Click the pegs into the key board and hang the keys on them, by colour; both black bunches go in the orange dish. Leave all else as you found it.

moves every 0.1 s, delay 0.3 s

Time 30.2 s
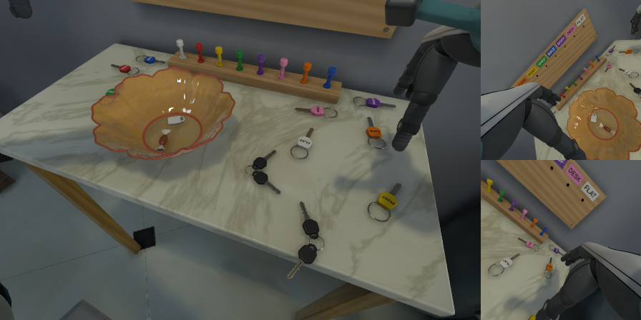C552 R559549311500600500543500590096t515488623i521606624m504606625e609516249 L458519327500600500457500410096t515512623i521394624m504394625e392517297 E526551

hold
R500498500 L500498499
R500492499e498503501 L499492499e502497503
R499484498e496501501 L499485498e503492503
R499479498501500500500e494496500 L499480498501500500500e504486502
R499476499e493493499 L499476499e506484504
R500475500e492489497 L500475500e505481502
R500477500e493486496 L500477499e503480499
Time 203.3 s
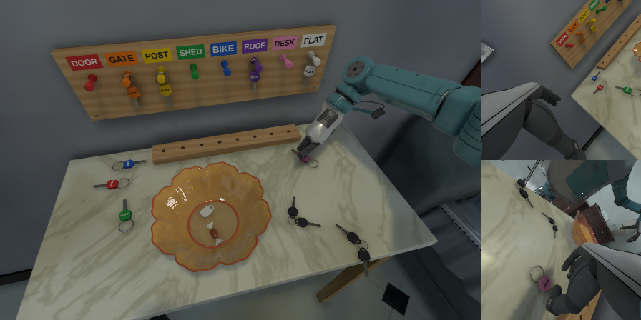C549 R550616360482597516432500426020t517522606i517571608m506543574e596552309 L389565293500600500508500400096t515512623i521394624m504394625e373535201 E487549

R501520502500501500500
R501522502500502500500
R500518502t500503500i500497500
R500512501t500505500i500495500
R500508500i500495500
R500505500i501495500
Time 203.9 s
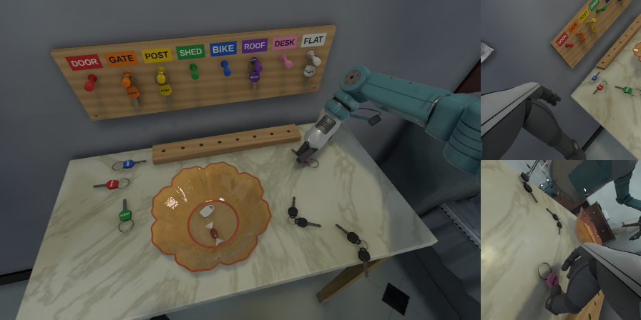C549 R550623361482597517431500427020t517522606i517571608m506543574e593557309 L389565293500600499508499400096t515512623i521394624m504394625e373535201 E487549

Rt500502500i501494500
R501502500
Rt500498500i500499500
Rt500500499i500498499m500500499
Rt500502498i500498498m500500497
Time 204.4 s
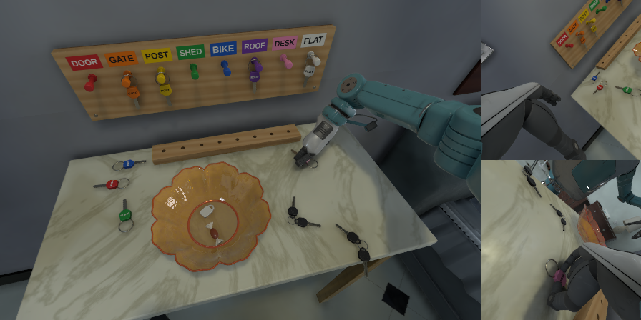C549 R550626361482597517431500427012t517527607i518565608m506543574e592558310 L389565293500600500508500400096t515512623i521394624m504394625e373535201 E487549

Rt500503499i500497499
Rm500500497
R500500500m500500497
R500497500m500500497
R500492500501499499500i501496499m500500497
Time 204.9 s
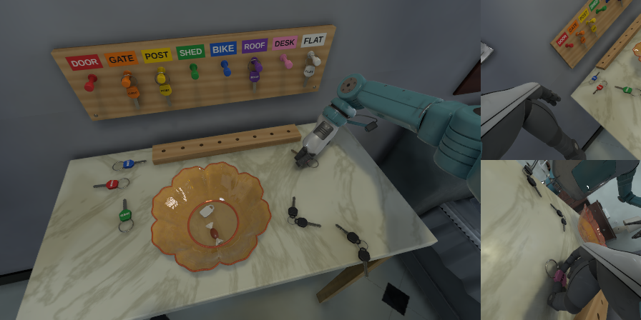C549 R550626361482597517431500428012t517527606i518564607m506543572e592558310 L389565293500600499508500400096t515512623i521394624m504394625e373535201 E487549

R499487500504495496500t500500499i500497499m500500497
R498484499507491493500m500501498e507483502
R498483500509488491500m500501500
R498484500509487490500
R496485500509486489500
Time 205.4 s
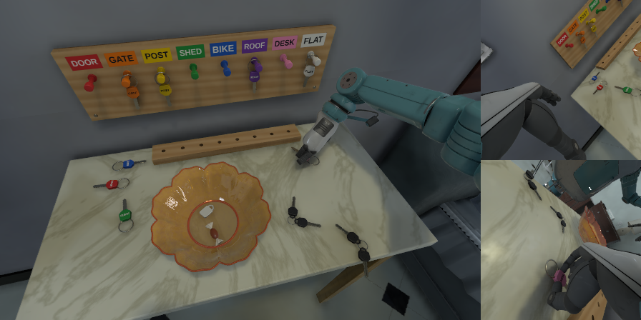C549 R550622361485597520435505424012t517527606i517564608m506543567e594556309 L389565293500600499508500400096t515512623i521394624m504394625e373535201 E487549

R496485500509486489500
R496485500510486489500
R496485500510487489500
R495484500510487490500
R494484501509486490500
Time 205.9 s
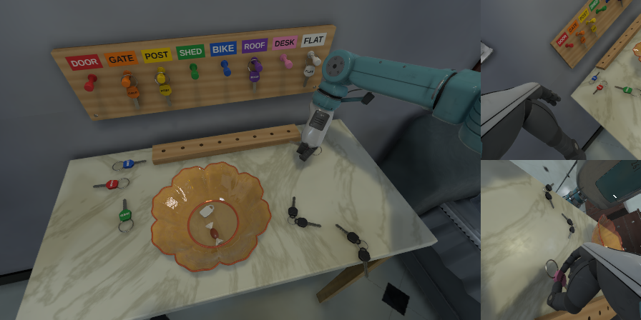C549 R549613361497593536462532414012t517527606i518564608m506544568e595545311 L389565293500600499508499400096t515512623i521394624m504394625e373535201 E487549

R494484501509486490500
R494485501510487489500e495484502
R494485501510487489500
R494484502509487490500
R495485502509486490500
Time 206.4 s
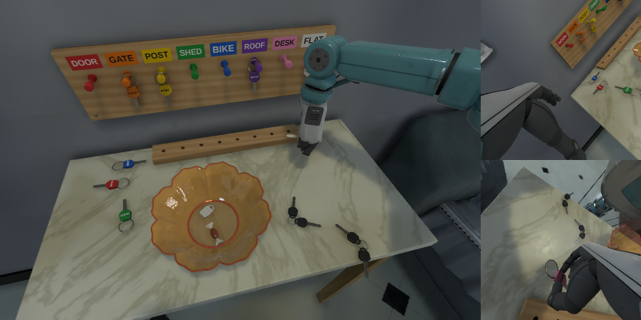C549 R546604362503585553491553416012t517527606i518564608m506544568e594538312 L389565293500600499508499400096t515512623i521394624m504394625e373535201 E487549

R494485503510486489500
R494485502510487489500
R494485502510487490500
R494485503510486490500
R494486504510486489500
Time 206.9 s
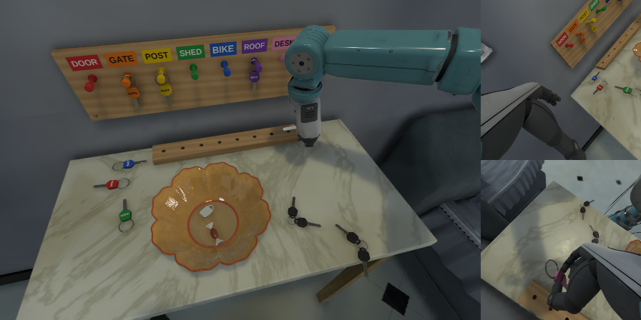C549 R543597364503574567520565427012t517527606i518564608m506544568e591533313 L389565293500600499508499400096t515512623i521394624m504394625e373535201 E487549

R493486504510487489500
R494487504509487489500
R495487504509487490500
R495488504510486490500e495489500
R495488504510486489500
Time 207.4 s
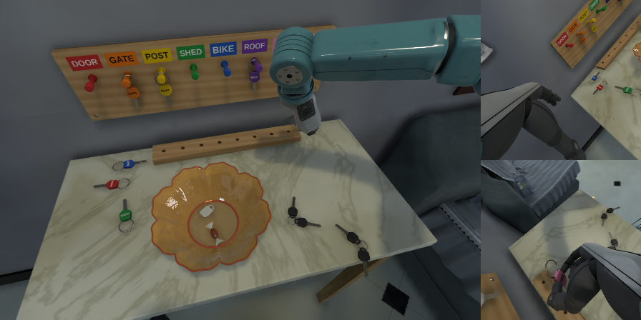C549 R540588367497559581552570451012t517527606i518564608m506544568e588528313 L389565293500600499508499400096t515512623i521394624m504394625e373535201 E487549

R494488505510487489500
R495489505510487490500
R496490506510486490500
R496491506510486490500
R496492506510487490500
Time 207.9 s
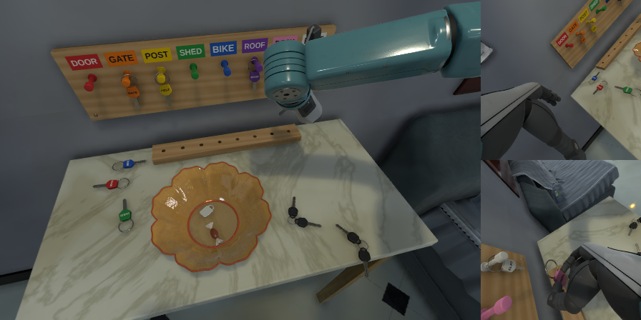C549 R537581369487546588572565476012t517527606i518564608m506544568e586523313 L389565293500600499508499400096t515512623i521394624m504394625e373535201 E487549

R496493506510487489500
R496493507510486489500
R497494507509486490500
R498495507509487490500
R498496507510487490500
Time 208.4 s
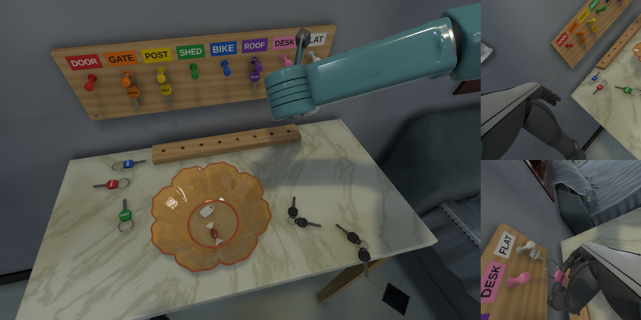C549 R534576372472534590586551508012t517527606i518564608m506544568e586521312 L389565293500600499508500400096t515512623i521394624m504394625e373535201 E487549

R498497508510487490500
R498499508507490492500
R499499507504494495500
R500499504502497498500
R500500501
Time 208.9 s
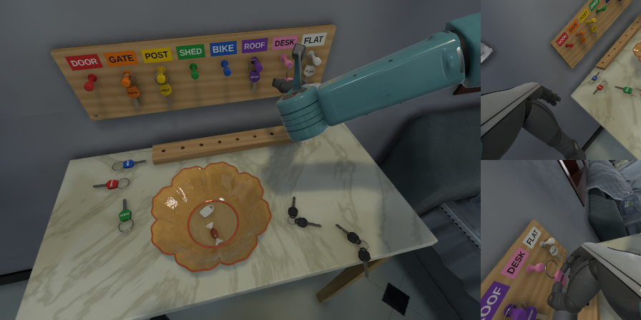C549 R532573376456525586588531536012t517527606i518564608m506544568e588520312 L389565293500600499508500400096t515512623i521394624m504394625e373535201 E487549

hold
hold
hold
R499498505
R498496511
R496497516
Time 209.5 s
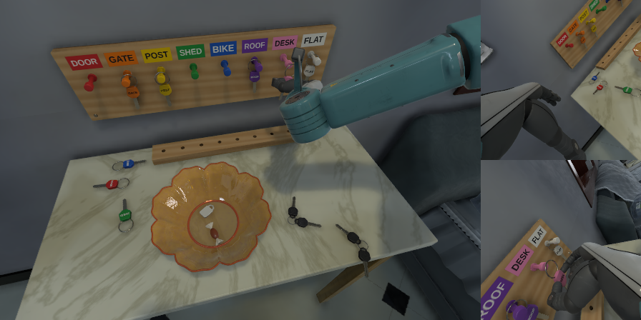C549 R531573378453524585587527540012t517527606i518564608m506544568e589520311 L389565293500600499508500400096t515512623i521394624m504394625e373535201 E487549

R496499517
R496501516
R497501513
R498503510
R499505506t500501500
